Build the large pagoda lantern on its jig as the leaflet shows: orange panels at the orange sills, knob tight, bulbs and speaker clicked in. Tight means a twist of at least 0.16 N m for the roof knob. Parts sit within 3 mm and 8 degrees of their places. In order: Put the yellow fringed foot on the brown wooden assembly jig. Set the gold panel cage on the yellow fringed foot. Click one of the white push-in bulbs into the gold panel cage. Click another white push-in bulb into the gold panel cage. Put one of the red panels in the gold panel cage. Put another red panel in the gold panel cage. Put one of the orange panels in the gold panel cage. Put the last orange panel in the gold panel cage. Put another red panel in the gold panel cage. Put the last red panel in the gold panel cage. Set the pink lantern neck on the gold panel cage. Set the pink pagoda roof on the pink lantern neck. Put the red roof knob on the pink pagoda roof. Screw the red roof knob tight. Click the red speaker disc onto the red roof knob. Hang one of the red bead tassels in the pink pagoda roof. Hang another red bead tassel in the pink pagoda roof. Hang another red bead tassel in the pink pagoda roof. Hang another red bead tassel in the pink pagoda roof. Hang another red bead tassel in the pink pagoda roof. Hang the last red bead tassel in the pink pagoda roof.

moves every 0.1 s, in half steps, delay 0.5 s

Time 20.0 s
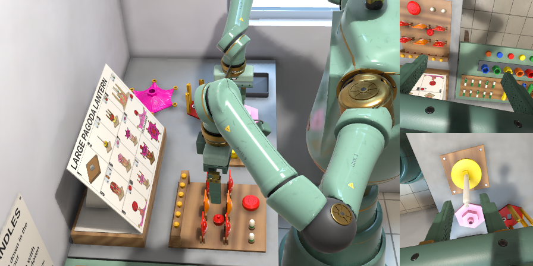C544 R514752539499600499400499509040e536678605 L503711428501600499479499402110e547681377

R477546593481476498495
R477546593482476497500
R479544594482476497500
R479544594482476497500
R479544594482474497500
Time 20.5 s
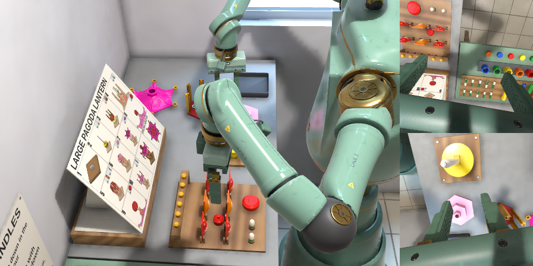C544 R509756556501599487400500493043e546680619 L503711428501600499479499402110e547681377

R477542593484474495500
R480538585485478494503
R484532571486482495500
R489520547492486497497
R496508522
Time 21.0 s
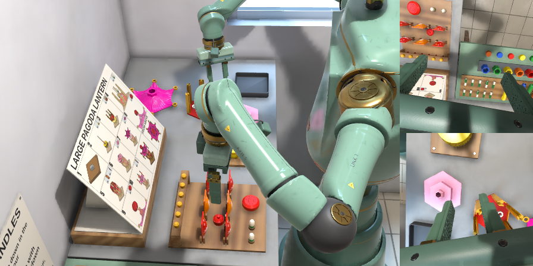C544 R503766578507596473403500474038e556687628 L503711428501600499479499402110e547681377

hold
hold
hold
hold
hold
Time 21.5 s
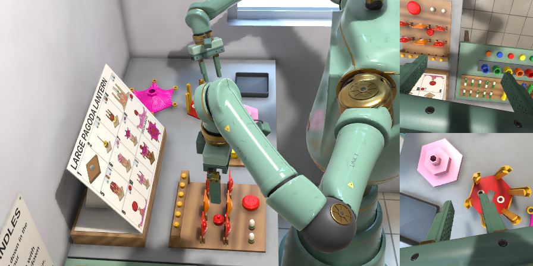C544 R498775598518591463410500457036e554694625 L503711428501600499479499402110e547681377

R500518503499500502500
R501536506
R502548504
R500548503
R502544501
R501534498
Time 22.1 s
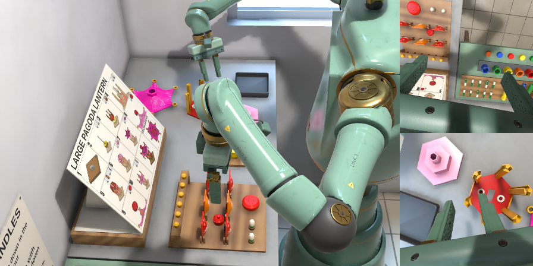C544 R498775598518591463410500457036e554694625 L503711428501600499479499402110e547681377

R500518500
hold
hold
R501498498500500500464
hold
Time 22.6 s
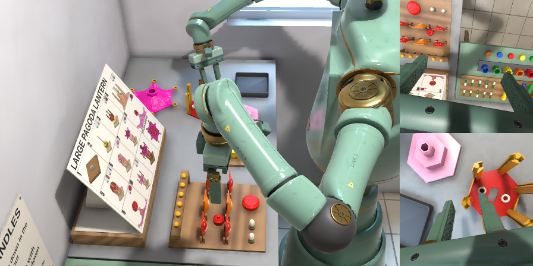C544 R498786599517591463410499457036e552701621 L503711428501600499479499402110e547681377

hold
hold
hold
hold
R500470500
